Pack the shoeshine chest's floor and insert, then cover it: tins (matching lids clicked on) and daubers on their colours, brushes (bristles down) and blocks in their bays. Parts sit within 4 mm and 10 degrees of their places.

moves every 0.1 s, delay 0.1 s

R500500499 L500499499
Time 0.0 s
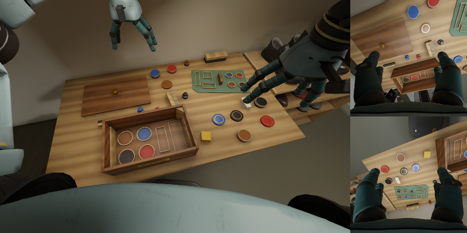C560 R559566302500600500400500509112t519434631i519566631m481566631r481434631e603498240 L465572365500600500600500491112t519566631i519434631m481434631r481566631e419528304

R501499499
R506497500501502501500
R516495502503505502500
R528492504505508504500
R539492504506510506500 L500500498
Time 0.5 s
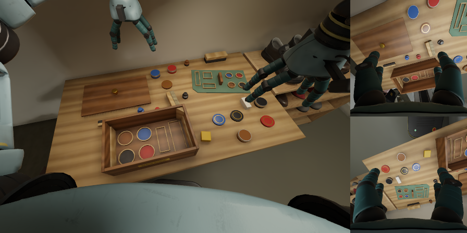C560 R563565303498600502401498512112t519434631i519566631m481566631r481434631e606501237 L465572365500600500600500491112t519566631i519434631m481434631r481566631e419528304

R547494503507512509500e526529471
R551499501507513511500e529538469
R550507501507512513500e530549472
R542517501505509515500e531560481
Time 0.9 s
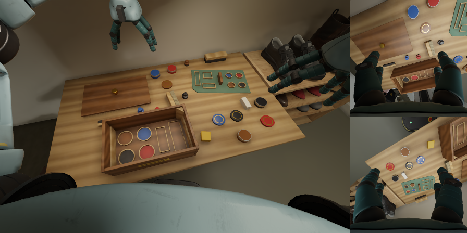C560 R579563304487599511404485525112t519434631i519566631m481566631r481434631e616514226 L465572365500600500600500491112t519566631i519434631m481434631r481566631e419528304

R530529504503505516500e529569493
R513538509501499516500e524571509
R493544515500492514500e519572525
R472544520499486510500e511569541
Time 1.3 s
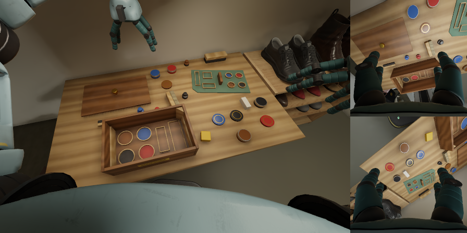C560 R588573307468593516411465529112t519434631i519566631m481566631r481434631e625538226 L465572365500600500600500491112t519566631i519434631m481434631r481566631e418528305

R454541524499480505500e503563558
R443535525499475499500e494545567
R437528524500472494500e485526573
R438521520501471488500e480508571
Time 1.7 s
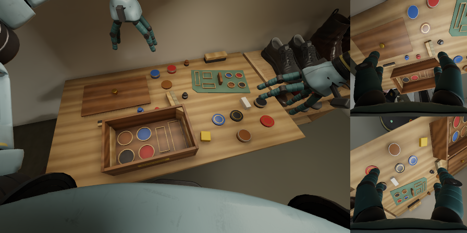C560 R575586314459591507410458511112t519434631i519566631m481566631r481434631e626554241 L465572365500600500600500491112t519566631i519434631m481434631r481566631e418528304

R444515516503472484500e474496568
R453511513505474481500e472486560
R464507511505478480500e473480550
R475505509505482480500e475479540
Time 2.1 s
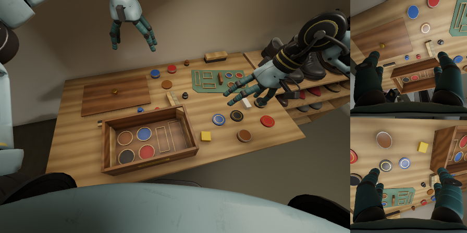C560 R556593320475597496406475478112t519434631i519566631m481566631r481434631e618554264 L465572364500600500600500491112t519566631i519434631m481434631r481566631e418528304

R484502507505486483500e478480529
R490501505504490487500e485484519
R495500503503495492500e489489512
hold
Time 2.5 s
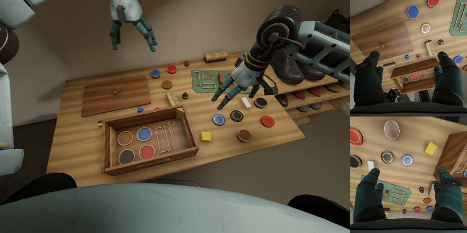C560 R549595324498600499409498459112t519434631i519566631m481566631r481434631e610547277 L465572364500600500600500491112t519566631i519434631m481434631r481566631e419528304

hold
hold
hold
hold
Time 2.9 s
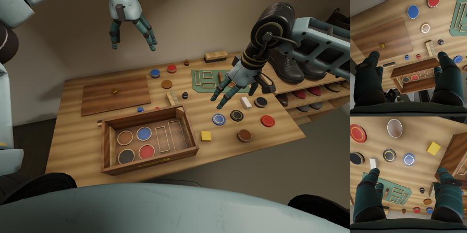C560 R549594324500600500409500458112t519434631i519566631m481566631r481434631e609546277 L465571364500600500600500491112t519566631i519434631m481434631r481566631e419528304

hold
R499500498
R499499497
hold
R500499498
hold
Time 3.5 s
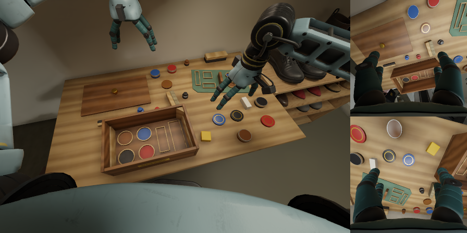C560 R549594324500600500409500458112t519434631i519566631m481566631r481434631e610546277 L465571364500600500600500491112t519566631i519434631m481434631r481566631e419528304

hold
R500506499t500507500i500493500m500493500r500507500 L495502497
R500515499500499500500t500512500i500488500m500488500r500512500 L490507494
R499532499t500511500i500489500m500489500r500511500 L479515489
R499546499t500511500i500489500m500489500r500511500 L469522484
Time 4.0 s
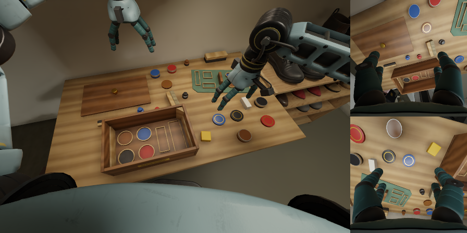C560 R549599324500600500409500458095t519445631i519556632m481556632r481444632e610547277 L462574363500600500600500491112t519566631i519434631m481434631r481566631e415529303

R499557499t500511500i500489500m500489500r500511500 L461528481
R500562499t500511500i500489500m500489500r500511500 L458531479
R500557499t500511500i500489500m500489500r500511500 L462529481
R500549499t500504500i500490500m500490500r500510500 L468524484
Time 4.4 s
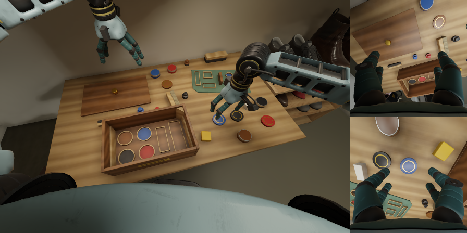C560 R549619324500600499409500458070t519458631i519544632m481544632r481456632e609555277 L448584357500600500600500491112t519566631i519434631m481434631r481566631e401534296

R500535499t500504500i500496500m500496500r500504500 L478516488
R501523499t500504500i500496500m500496500r500504500 L485510491
R500511499i500496499m500496499r500504499 L492505495500500500500
Rt500510499i500484498m500484498r500516498
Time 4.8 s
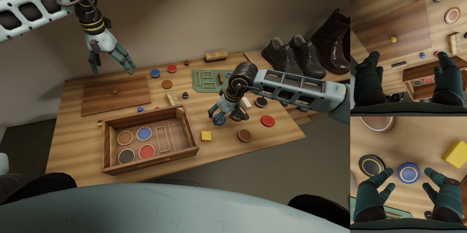C560 R549629324500600500409500457059t519463631i519538631m481538631r481462631e609559278 L442589354500600500600500491112t519566631i519434631m481434631r481566631e395536292

Rt500504499i500494499m500494499r500506499
Rt500498500i500502500m500502500r500498500
hold
hold
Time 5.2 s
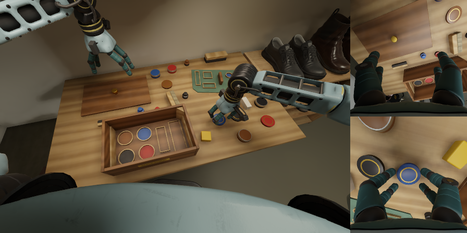C560 R549629324500600500409500457053t519464631i519534631m481534631r481466631e609560278 L442589354500600500600500491112t519566631i519434631m481434631r481566631e395536292

Rt500499500
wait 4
L501499498
hold
hold
hold
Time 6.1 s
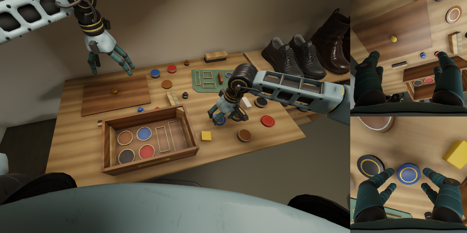C560 R549629324500600500409500457056t519463631i519536631m481536631r481464631e609560278 L442589354500600500600500491112t519566631i519434631m481434631r481566631e395536292

R500502499
R500505499
R500508499
R500510499
R501510499e497502502
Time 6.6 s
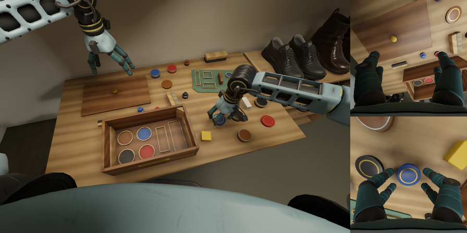C560 R549631324500600500410500457057t519463631i519536631m481536631r481464631e608561278 L442589354500600500600500491112t519566631i519434631m481434631r481566631e395536292

R501509499e498499502
R501506499e498499502
R500502499501500500500
R500501499
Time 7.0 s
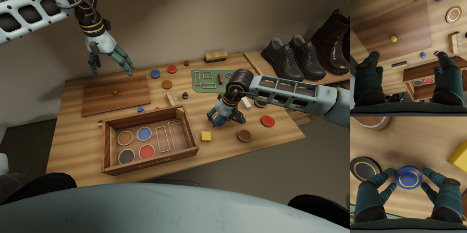C560 R549634324500600500409500458056t519464631i519536631m481536631r481464631e608561278 L442589354500600500600500491112t519566631i519434631m481434631r481566631e395537292

L500499499
hold
hold
R500500499t500505500i500495500m500495500r500505500
R500498499
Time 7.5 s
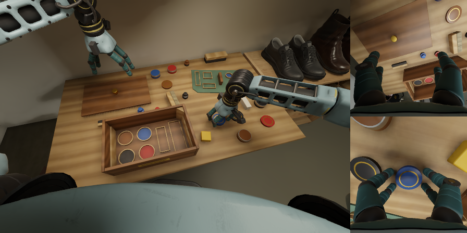C560 R549634324500600500409500457057t519463631i519536631m481536631r481464631e608561278 L442589354500600500600500491112t519566631i519434631m481434631r481566631e395537293

Rr500505500
Rt500505500i500495500m500495500r500505500
Rt500505500i500495500m500495500r500505500
Rt500505500i500495500m500495500r500505500
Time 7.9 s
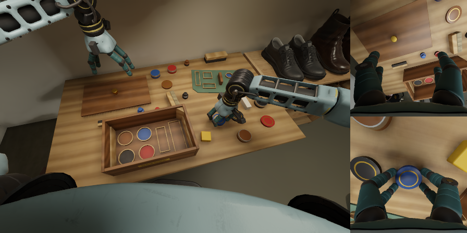C560 R549634324500600500410500457044t519470631i519530631m481530631r481470631e608561278 L442589353500600500600500491112t519566631i519434631m481434631r481566631e395536292

Rt500502499
Rt500507498i500488497m500488497r500511497
Rt500512497i500481495m500481495r500519495
Rt500513497i500480494m500480494r500520494
Rt500508499i500486497m500487497r500514497
R501503499t500509498i500486496m500486496r500515496
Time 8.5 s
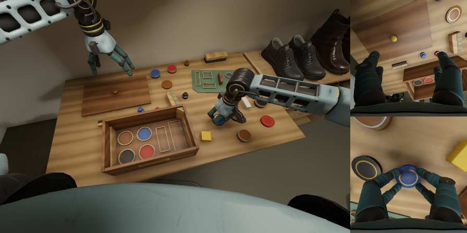C560 R549633324500600501410500457031t519476630i519523630m481523630r481476630e608560278 L442589354500600500600500491112t519566631i519434631m481434631r481566631e395537293

R501500499t500510498i500484496m500485496r500516496
R501497499i500483495m500484495r500517495
R502491500
R503485503
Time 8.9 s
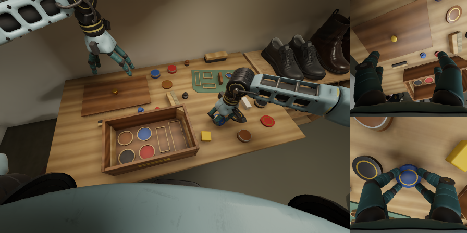C560 R549632324500600500410500457031t519477630i519524630m481523630r481477630e608560278 L442589353500600500600500491112t519566631i519434631m481434631r481566631e395536292

R507480511
R513479520
R519478530
R523479535
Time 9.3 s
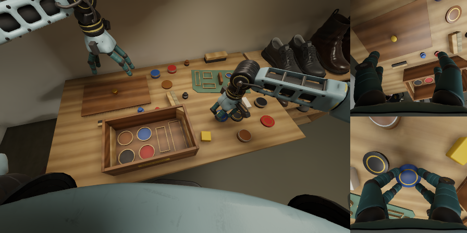C560 R552626329500600500409500457031t520476630i519523630m481523630r481477630e609557278 L442589353500600500600500491112t519566631i519434631m481434631r481566631e395536292

R522482535
R519485529
R513490520
R509493513
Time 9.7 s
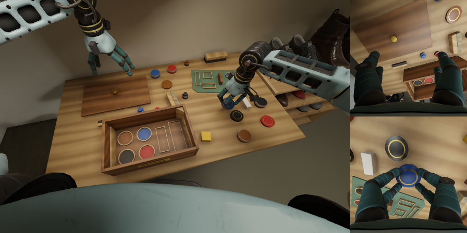C560 R559621339500600500410500457031t520476630i519523630m481523630r481477630e607556280 L442589353500600500600500491112t519566631i519434631m481434631r481566631e395536292

hold
hold
R500499500
hold
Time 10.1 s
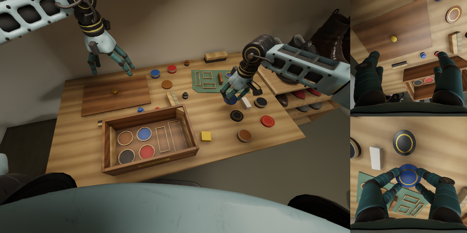C560 R561619343500600500409500457031t520476630i519523630m481523630r481477630e606555281 L442589353500600500600500491112t519566631i519434631m481434631r481566631e395536292

hold
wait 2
B501499507
B503498518
B505496532
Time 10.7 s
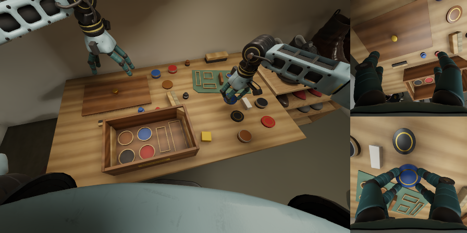C560 R561619343500600500409500457031t520476630i519523630m481523630r481477630e606555281 L442589353500600500600500491112t519566631i519434631m481434631r481566631e395536293

B507494544
B509493556
B510492565
B512491571
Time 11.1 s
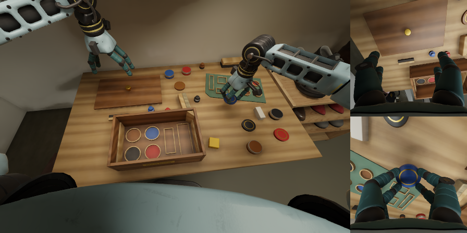C560 R561619343500600500409500457031t520476630i519523630m481523630r481477630e606555281 L442589353500600500600500491112t519566631i519434631m481434631r481566631e395536292

B512490576
B513490579
B513490579
B513491576
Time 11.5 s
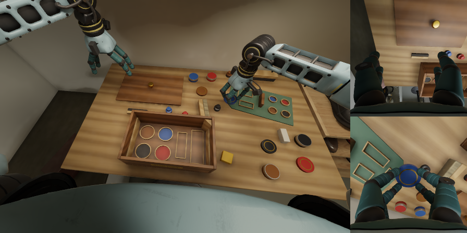C560 R561619343500600500409500457031t520476630i519523630m481523630r481477630e606555281 L442589353500600500600500491112t519566631i519434631m481434631r481566631e395536292

B511491572
B510492565
B509493555
R501499498 B507495544
